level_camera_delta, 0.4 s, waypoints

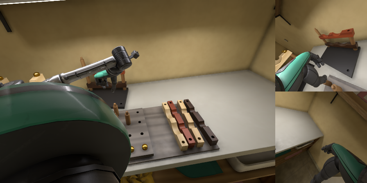R 408 187 80, 0 100 0, 82 0 57, 96, tips 15 -12 123, 21 106 124, 4 106 125, -13 107 122, -28 104 102. L -158 338 528, -11 99 10, 79 15 -60, 32, tips 14 -23 124, 24 -70 126, 6 -71 125, -10 -40 66, -21 -39 60. Base. Head 56 33. Camera 520, -3 57 82, 100 6 0

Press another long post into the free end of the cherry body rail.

R500500500500500500500 L521547468493500491499t500499500i500500500m500500500r500500500l501500500 B500501500
